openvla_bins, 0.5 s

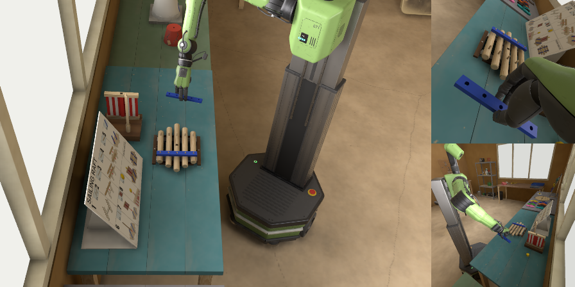R -139 -210 2111, -8 69 72, -16 70 -69, 15, tips 14 29 125, 24 60 125, 6 59 126, -11 43 56. Base. Camera 1482, 8 -69 -72

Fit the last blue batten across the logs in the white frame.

128 129 127 129 120 123 2 128 128 128 128 128 128 128 128 128 128 128 128 128 128 128
